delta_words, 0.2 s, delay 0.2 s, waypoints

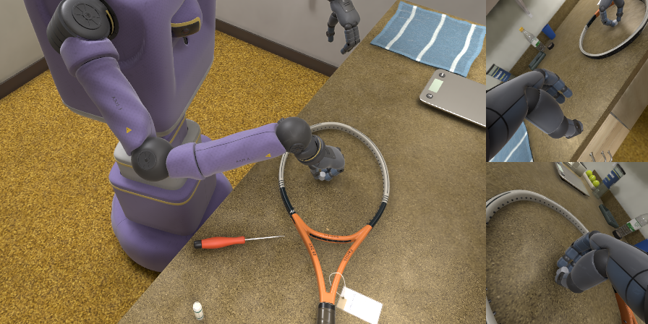R 191 760 568, 0 100 0, 98 0 22, 7, tips 17 26 106, 26 49 107, 7 49 107. L 265 657 941, 0 100 0, -59 0 81, 44, tips 17 -10 106, 26 -70 107, 7 -70 107. Camera 777, 0 78 62, 100 0 0

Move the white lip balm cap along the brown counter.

R right 1 up 7 away 4 tipaway 0 close 7t500508498i500494497m500497498 L right 0 ccw 1t500500500i500500500m500500500
